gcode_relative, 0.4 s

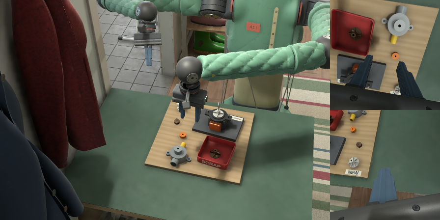R 574 -437 1002, 64 18 -75, 28 -96 0, 0. L 844 -205 1005, -1 0 -100, -14 -99 0, 44. Base. Camera 1878 28 2052, -69 -22 -69, -26 97 -5

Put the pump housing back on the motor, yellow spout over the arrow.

T2 G91 G1 X42.5 Y-26.5 Z-33.7
